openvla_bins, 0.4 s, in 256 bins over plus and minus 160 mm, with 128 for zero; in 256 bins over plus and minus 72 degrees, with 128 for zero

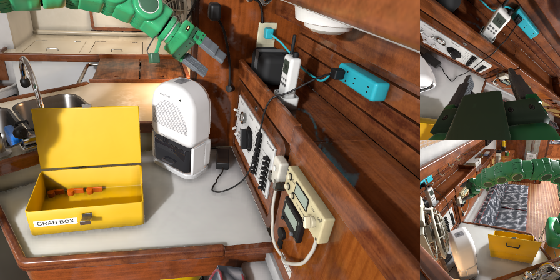R 3 -203 886, 77 54 34, 53 -23 -82, 80. Camera 735, 6 -87 -49

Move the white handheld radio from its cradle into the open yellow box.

175 126 154 168 156 126 217
